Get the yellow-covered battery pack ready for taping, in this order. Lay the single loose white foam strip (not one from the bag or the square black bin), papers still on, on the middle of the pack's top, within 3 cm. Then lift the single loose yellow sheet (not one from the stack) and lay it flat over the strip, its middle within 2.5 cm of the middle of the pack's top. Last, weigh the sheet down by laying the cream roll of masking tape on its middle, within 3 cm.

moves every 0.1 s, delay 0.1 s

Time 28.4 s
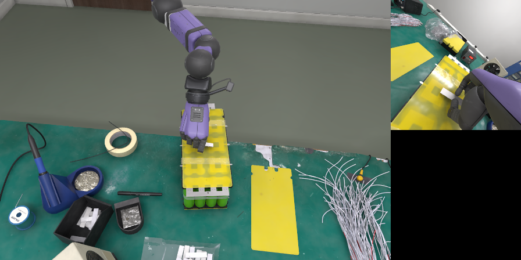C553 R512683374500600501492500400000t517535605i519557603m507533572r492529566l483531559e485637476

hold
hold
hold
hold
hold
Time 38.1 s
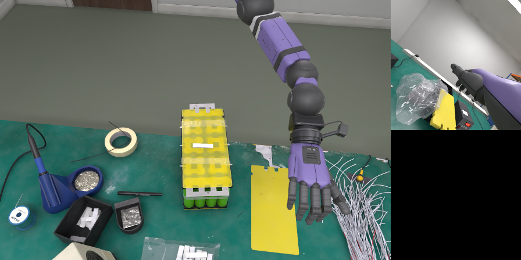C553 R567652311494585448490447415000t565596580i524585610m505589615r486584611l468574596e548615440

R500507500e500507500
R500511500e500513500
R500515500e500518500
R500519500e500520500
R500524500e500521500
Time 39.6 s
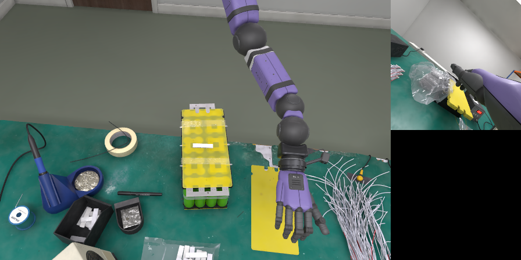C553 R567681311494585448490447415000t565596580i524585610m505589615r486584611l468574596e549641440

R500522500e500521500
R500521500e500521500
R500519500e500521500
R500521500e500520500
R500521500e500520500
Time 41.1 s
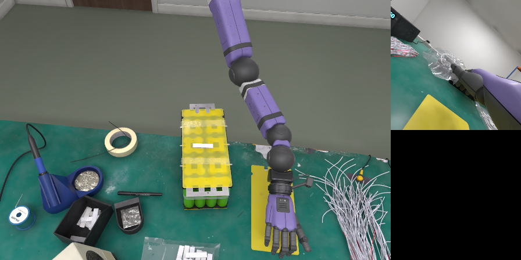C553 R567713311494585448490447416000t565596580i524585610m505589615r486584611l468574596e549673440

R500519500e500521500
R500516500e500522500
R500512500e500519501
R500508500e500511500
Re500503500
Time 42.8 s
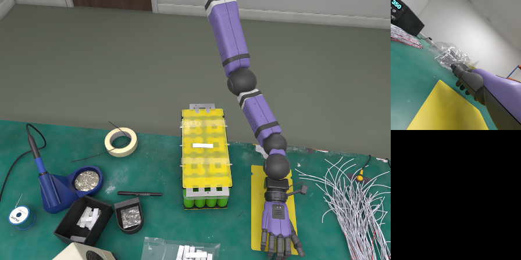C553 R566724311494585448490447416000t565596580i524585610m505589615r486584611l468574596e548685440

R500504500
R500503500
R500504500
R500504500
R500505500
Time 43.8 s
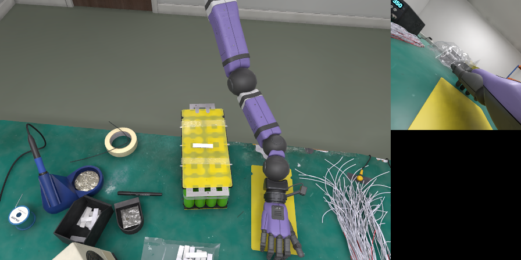C553 R566726311494585447490447416000t565596580i524585610m505589616r486584610l468574596e548685440

hold
hold
R500502505
R501502510m499500500
R502502516
R502501520
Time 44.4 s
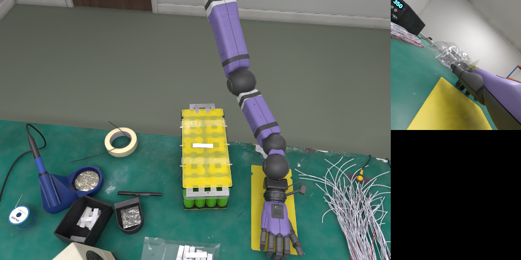C553 R566726313494585448490447416000t565596580i524585610m505591616r486583610l468574596e548687441

R502501524m500497500
R503501526r500500501
R504501528m501496499
R504501529
R503501530r500499500
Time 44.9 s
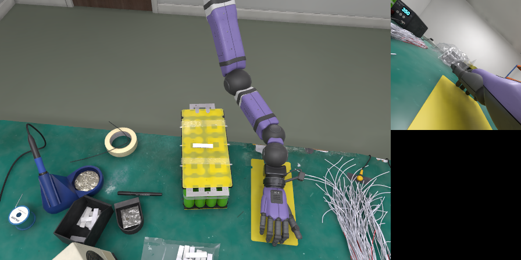C553 R568726325495585448490447416000t565596580i524585610m504591616r486584611l468574596e547697453

R504501530m500495500
R504502528
R504502527
R503502524
R502502522
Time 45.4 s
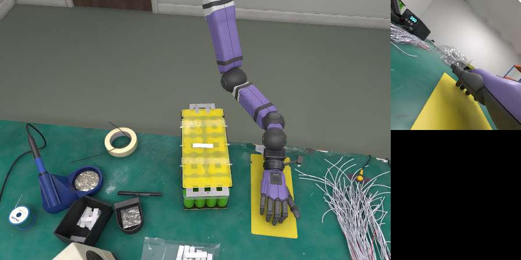C553 R570726339495585447490447416000t565596580i524585610m505590616r486584611l468574596e545705465

R502502518m500495499
R502502514
hold
hold
Rm500495500
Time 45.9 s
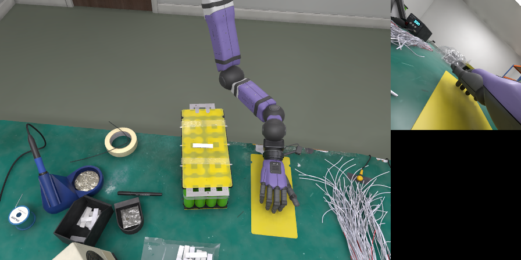C553 R571726347495585447490447416000t565596580i524585610m505590615r486584611l468574596e544708471

hold
R500501501
R499495499502500501500
R499490496504500500500
R498486483505500500500
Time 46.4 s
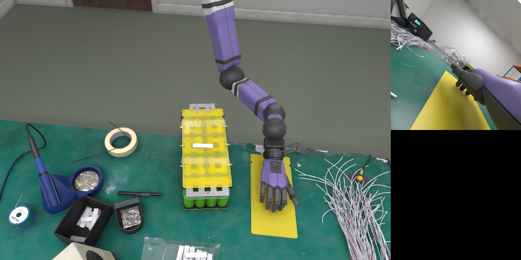C553 R570725347494586449491449415000t565596580i524585610m505586615r486583611l468574596e544708471

R497487471507500499500m500503500
R495490464508500500500
R495494463508500500500m500504500
R496496464507500499500
R496497466507500499500
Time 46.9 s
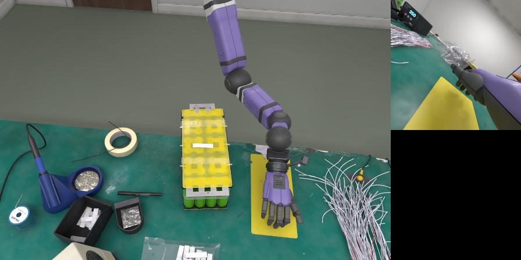C553 R569720332495592461490460409000t565596580i524585610m505589615r486583611l468574596e548699456

R496503476505500499500
R498508487
R499509497501499500500
hold
R500500500500500500500
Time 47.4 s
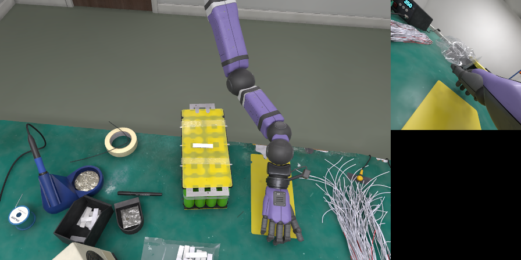C553 R568722324496594466491466406000t565596580i524585610m505589615r486583611l468574596e549690445

hold
R501500501
hold
R500500499
R500502500
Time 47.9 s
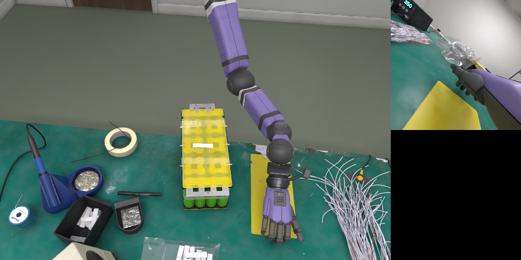C553 R568722324496594466490466406000t565596580i524585610m505589615r486583611l468574596e549690445

R500503500
R500504500
R500504500
R500504500
R500504500
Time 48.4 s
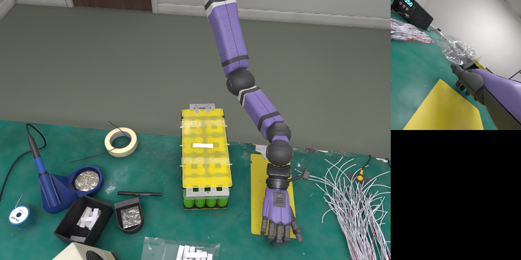C553 R568724324496594466490466406000t565596580i524585610m505589615r486583611l468574596e548690445

R500504500
R500500500m500500501
hold
hold
hold
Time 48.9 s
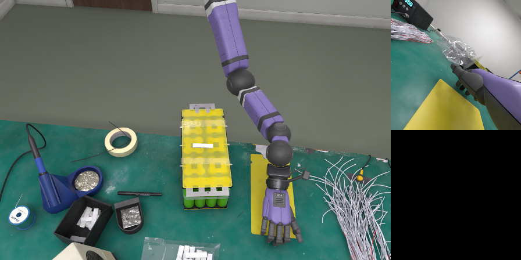C553 R568724323496594466490466407000t565596580i524585610m505589616r486583611l468574596e548690445

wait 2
R500501503
R500502506
R501502510
R501502513
R502502516
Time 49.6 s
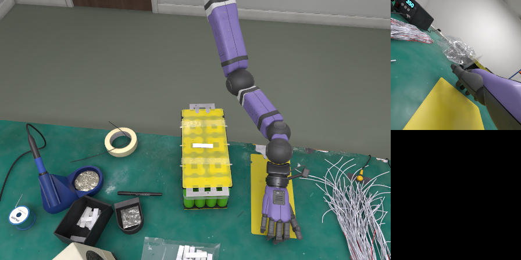C553 R568724326496594466490466407000t565596580i524585610m505591616r486583611l468574596e548692447

R502501518m500497500
R502501519
R502501520m500496500
R502502521m500495500
R502501521
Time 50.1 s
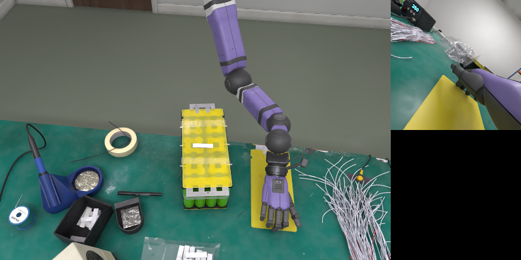C553 R569724335496594466491466407000t565596580i524585610m505592616r486583611l468574596e548698454

R502501521
R502502520m500494499
R501502518
R501502516
R501502513
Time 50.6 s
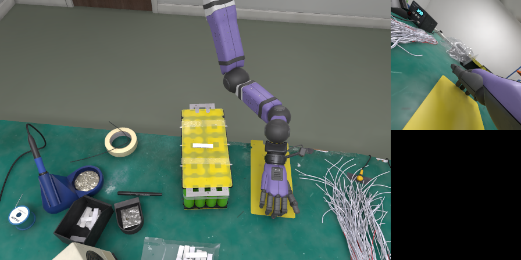C553 R570724345496594466490466407000t565596580i524585610m505590616r486583611l468574596e547703461

R501502510m500495500
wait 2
Rm500494500
hold
R500502502
R501502505
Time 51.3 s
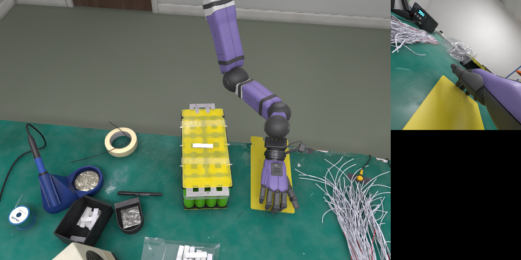C553 R570724348496594466490466407000t565596580i524585610m505590616r486583611l468574596e547704464

R501502508
R501498507
R500493505
R500482505
R501473507500501501500m501500500
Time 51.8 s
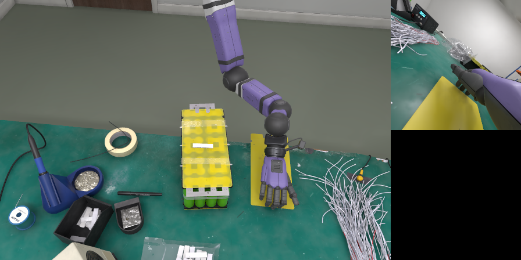C553 R571723351496594466491466406000t565596580i524585610m505586616r486583611l468574596e547705465

R502469508m500504500
R502471508
R500477506500500500500
R500486504m500502500
R500493502
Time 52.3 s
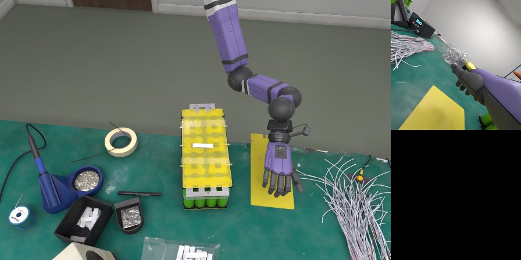C553 R571710355496594466490466407000t565596580i524585610m505588616r486583611l468574596e552702463

hold
hold
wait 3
Rt506491506i500503503m500501501
Rt511465522i500509508m500505503r500490498l501496500
Rt496435538i500515509m501509506r501473493l504483498
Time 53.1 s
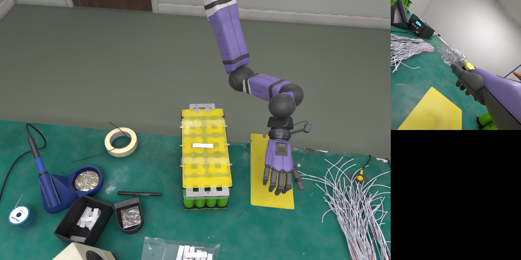C553 R571708355496594466490466407000t566594581i524586610m505590616r486583611l468574596e552701462

Rt461415537i500514506m501513506r504456478l509468488
Rt447428522i500507502m501508504r504462474l511467480
Rt453454505i500503500m501507501r503476478l513477478
Rt475478497i500502499r501492489l509491487
Rm500502500r501496493l504497493
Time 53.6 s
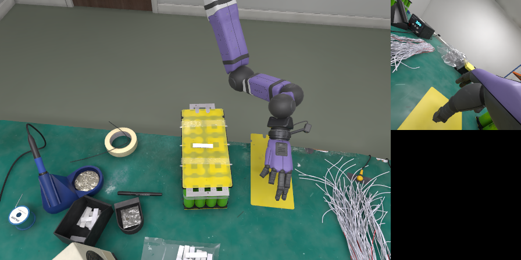C553 R571708355496594466490466407088t526499625i524602619m506603623r490536586l479537579e552701462

R500500501t496500498i500497501m500494500r501497495l502499497
R501498506498500501500t498510499i500489503m500486500
R502497515495499501500t499512499i500490503
R503494529492499502500t499512500m500487500
R503492542489499503500t500512500i500490501m500487500
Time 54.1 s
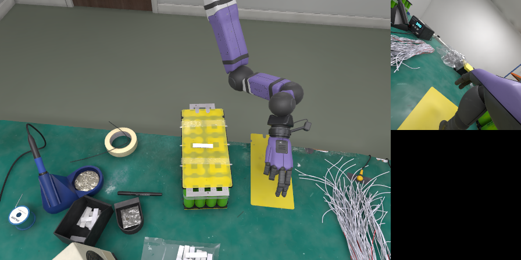C553 R572707358495593463491463408079t515500622i524595621m506594622r491531579l482533571e552703465

R505490550486498504500t500511500i500483501m500488500
R506490554484498505500t500508500i500482501m500488500
R505490555484498505500t500506500i500485500m500488500
R506490555484498504500t500505500i500488500m500489500
R506489554484498504500t500505500i500494500m500490500
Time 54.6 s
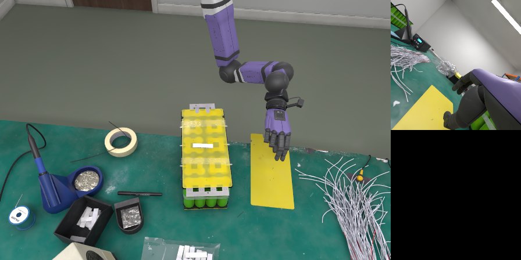C553 R573702382491581442497441419046t515514622i524575623m506575623r491531579l482533571e544713488

R506489555484498504500t500507500i500496500m500496500
R506490555483498505500t500508500i500496500m500496500
R506493553483498505500t500510500m500498500
R505501545482497505500t500504499m500497499r500500499
R504510533482497505500t501516495i499490498m500491497r500499496l501499497
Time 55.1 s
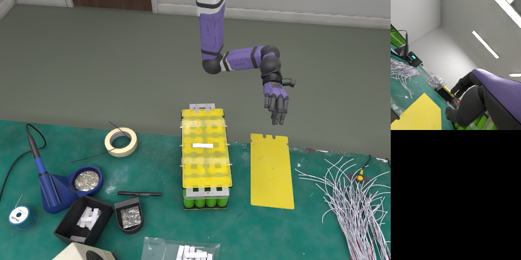C553 R575696409487560421505421439026t515524622i524566623m506565623r491531579l482533571e526717505

R502520519482498505500t500502500i500499500m500501500r500500499l501500500
R502526509482498504500t501514496i499494498m500495498r500499497l501500499
R501532500482497505500t499496502i500505501m500505502r500500501l500501502
R500536496483497505500t500505499i500499500m500498500r500500499l501500500
R499536493484497504500t499493503i501505501m500504502r500500501l500500502
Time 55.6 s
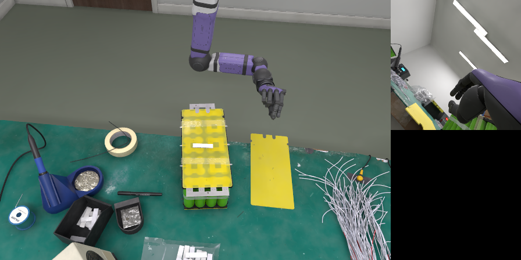C553 R576704418487530405514406468009t516537619i523560622m506561621r492531577l482532569e513717509

R500532493486497504500l500500501
R500524495489498503500
R500517497493499502500
hold
R500503499
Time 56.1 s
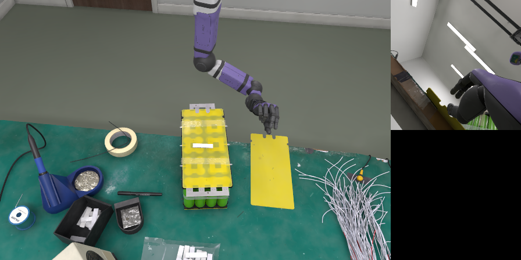C553 R576718415489506401521403492019t515530622i524565623m506565623r492531578l482532570e519717508

R499500500
hold
R500500500
R500504498
R499507495
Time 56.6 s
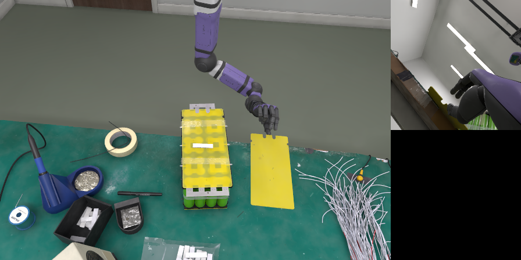C553 R576718415489506401521403492020t515530622i524565623m506565623r492531578l482532570e520717508

R499507487
R498506481
R497504482
R498501487
R499500494
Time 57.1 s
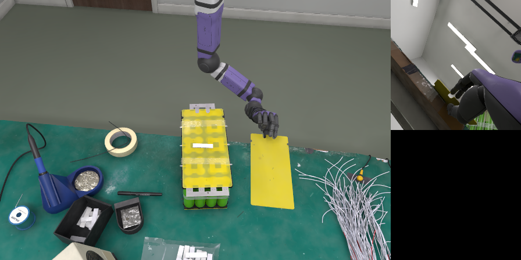C553 R575721408489505401521403492020t515530622i524565623m506565623r492531578l482532570e523718507

R500500498
hold
hold
Rt500506500i500497500m500496500
Ri500496500m500495500
Rt500506500i500496500m500495500
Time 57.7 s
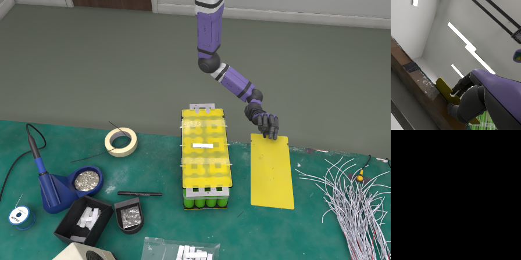C553 R575721407489505401521403492016t515532622i524564623m506563623r492531578l482532570e523718506

Rt500505500i500496499m500495500
Rt500505500i500495499m500495500
Rt500505500i500497499m500495500
Rt500505500i499500500m500495500
Rt500500499i500497499m500495500
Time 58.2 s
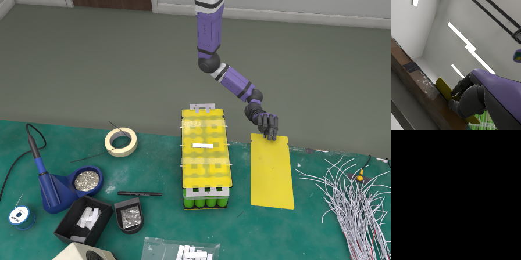C553 R575721407489505401521403492002t515540623i524557622m506555623r492531578l482532570e523718506

Ri500501501
Rm500499499
hold
Ri500496499
hold
Ri500495499
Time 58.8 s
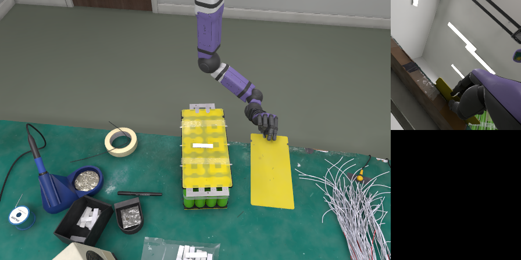C553 R575721407489505401521403492002t515539622i524558622m506553623r492531578l482532570e523718506

Ri500499500
Rt502516494i498493498m499493497r500500497l501500499
Rt504529484i496486494m498486492r500499496l501499496
Rt504528485r500499496l502499496
Rt504527485i497485494m498486492r500499496l502499496
Rt503527484r500499496l502500496
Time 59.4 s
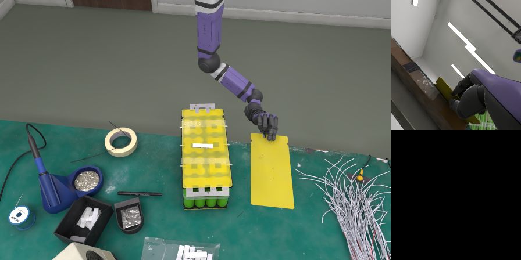C553 R575721407489505401521403492000t516541621i522554621m508551622r492530575l483531566e523718506

Rt503528484r500499496l501500496
Rt503530482i496484493m497485491r500499496l501499496
Rt504533479i495482492m497483490r500499496l500499496
Rt505536476i494481491m497482488r500499496
R500500500m497482489r500499496l500500498
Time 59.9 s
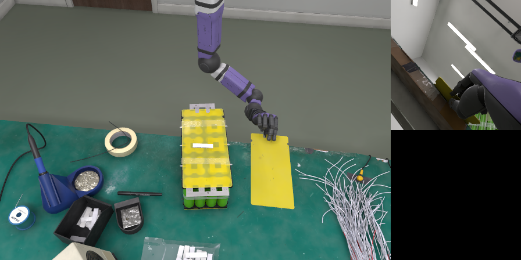C553 R575721407489505401521403492000t516542621i523554621m507550622r492529570l483530560e524718506

Rr500499496l501501498
Rt505536476m498482488r500500496
hold
R500497500
R500493500e500493500
R500489500e501487499
R500484500e502482499
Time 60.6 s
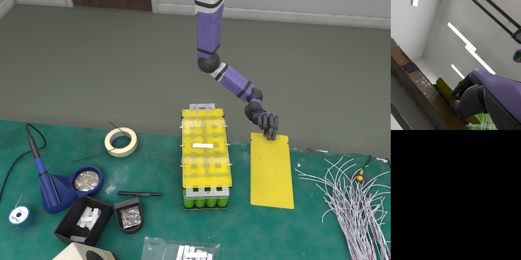C553 R575720407489505401521403492000t515542621i522554621m506550622r492528566l484531557e523717507

R501480500e501480500
R500476500e499478501
R500472500e497478502
R500473500t504535477r500501497e497478502
R500476500e499478500
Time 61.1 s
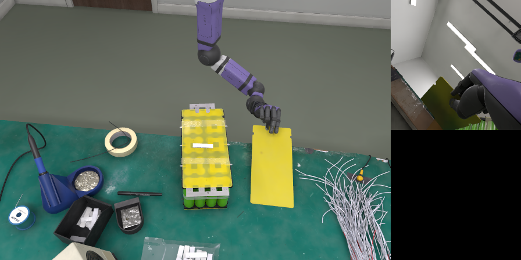C553 R575709407489506401521403492000t516542621i522554621m506550622r492528566l484531557e523706507

R500478500e501478500
R500478500499500500500e501478500
R500478500e500479500
R500479500e500479500
R500480500e501479500
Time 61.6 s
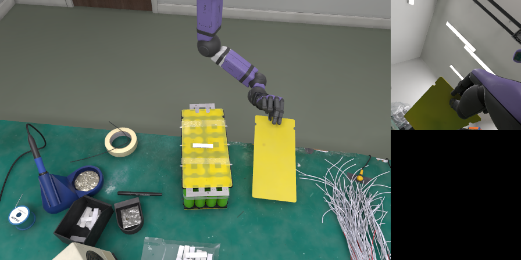C553 R575697407489505401521403492000t515542621i522554621m506551622r493529564l484531557e522695507

R500479500e500479500
R500478500e500479500
R500479500e500479500
R500481500e501479500
R500479500e500479500
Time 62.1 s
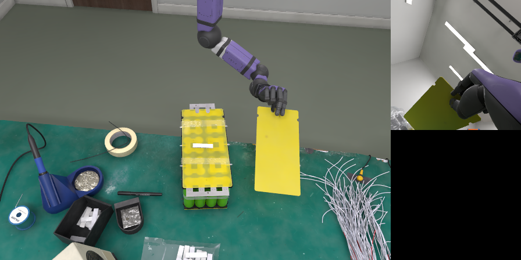C553 R575686407489505401521403492000t515542621i522554621m506551622r493529564l484531557e522684507

R500479500t503534478m498481488e500479500
R500479500e500479500
R500480500e501479500
R500479500e501479500
R500478500i497482492m498480487e500479500
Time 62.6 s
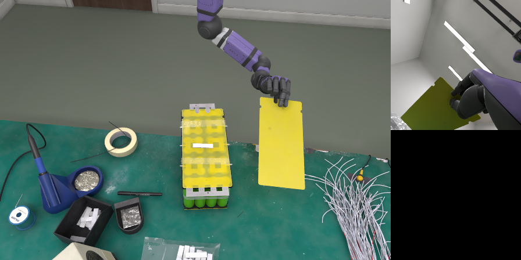C553 R575675407489505401521403492000t515542621i522554621m506551622r493529564l484531557e522673507

R500479500e500479500
R500480500e501479500
R500480500e501479500
R500479499e500479500
R500479499e500479500
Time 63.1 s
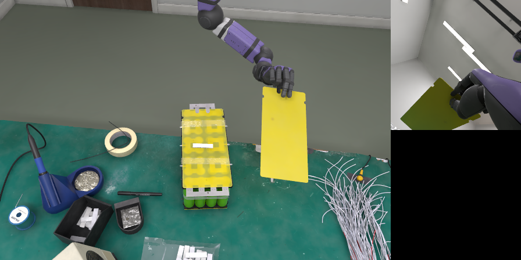C553 R575665407489505401521403492000t515542621i524553621m506551622r493529564l484531557e522662507

R500482500e502479499
R500486500e504480498
R500491500i496483493m498479486e503487498
Re501495499
hold
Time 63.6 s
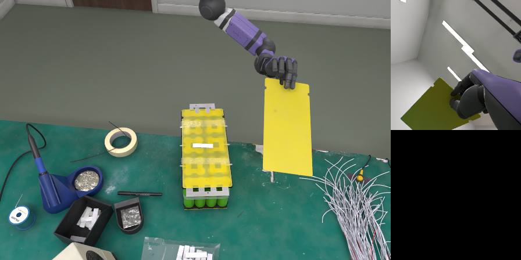C553 R575656407489505401521403492000t515542621i523554621m506551622r493529564l484531557e524653506

hold
hold
B500499500
B500492500
B500480500
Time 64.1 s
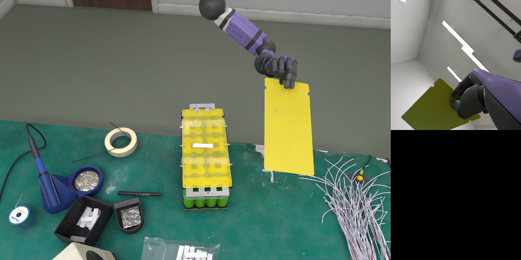C553 R575656407489505401521403492000t514542621i522553621m506551622r493529564l484531557e523653506

B500465500
B500452500
B499442500
B499437499
B500437499
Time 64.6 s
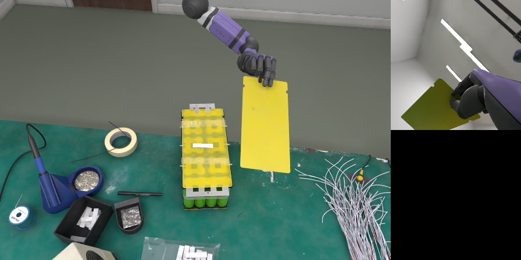C553 R556656409489505401521403492000t514542621i522553621m506551622r493529564l484531557e505653509

Rt503534479m498478485 B501442500
B500450500
B499461500
B500474500
hold
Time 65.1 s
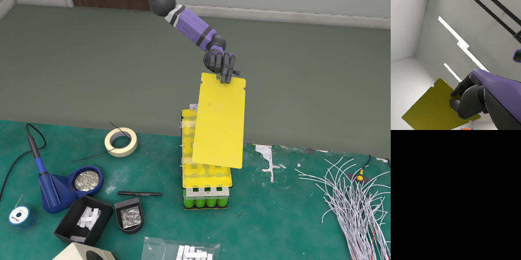C553 R527656413489505401521403492000t514542621i522553621m506551622r493529564l484531557e476653512

hold
hold
hold
hold
hold
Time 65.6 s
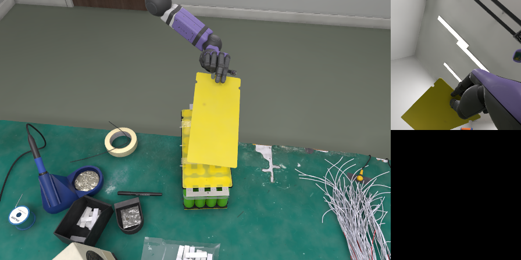C553 R525656412489505401521403492000t514542621i522553621m506551622r493529564l484531557e474653512

R497502498499499500500
R493506496499498499500
R487511492498496498500
R482515489497495498500
R479517487497494497500
